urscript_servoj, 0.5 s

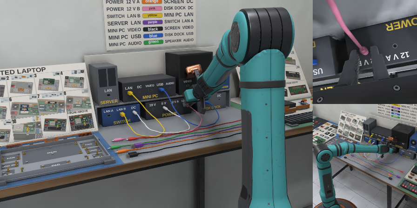R joints 23 3 113 61 19 -71, 792 -238 58, 83 -4 -56, 5 100 0, 20. Camera -426 499 415, 88 -42 -24, -44 -90 -4
servoj([0.3964, 0.0499, 1.9686, 1.0572, 0.3289, -1.2330])
rq_move(208)

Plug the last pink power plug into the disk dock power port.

servoj([0.4365, -0.0849, 1.9837, 0.8557, 0.4320, -1.0340])
